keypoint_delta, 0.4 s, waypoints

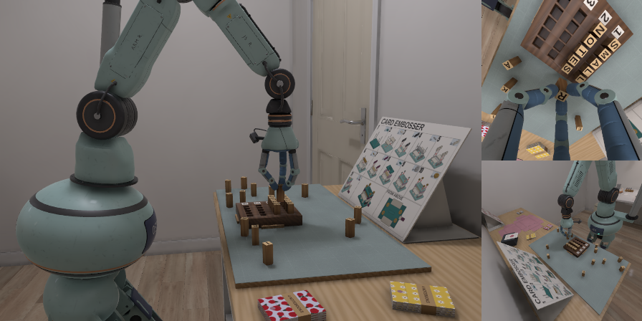R 95 239 954, 0 100 0, 97 0 25, 15, tips 0 -14 146, 15 8 146, -14 7 146. Base. Camera 364, -1 18 98, 100 3 0

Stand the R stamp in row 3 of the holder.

R466503552527500490475500511t500503498i495498498m506499497 B500500500
